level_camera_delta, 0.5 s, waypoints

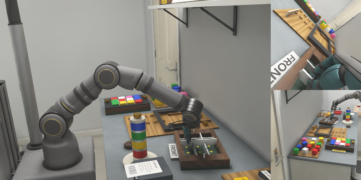R 178 527 1029, 5 100 8, 7 -9 99, 0, tips 13 32 104, 18 44 105, 4 45 105. Base. Camera 1493, -2 28 96, 100 7 0

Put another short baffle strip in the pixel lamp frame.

R501516499501501501499t501506498i500496499m500496498 B500500500
